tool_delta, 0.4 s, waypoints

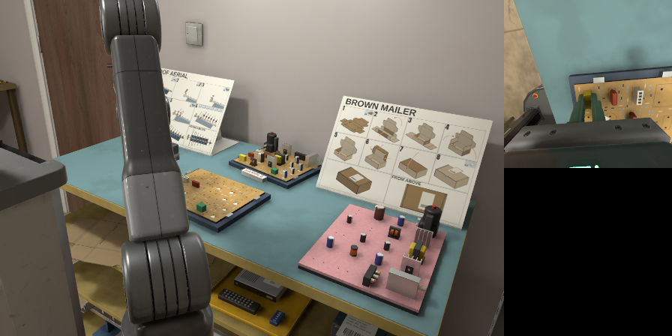R -242 527 1035, 0 100 0, 60 0 80, 11. Base. Camera 568, 1 41 91, 100 -3 0

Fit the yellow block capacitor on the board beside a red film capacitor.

R500500499500500500511 B500500500
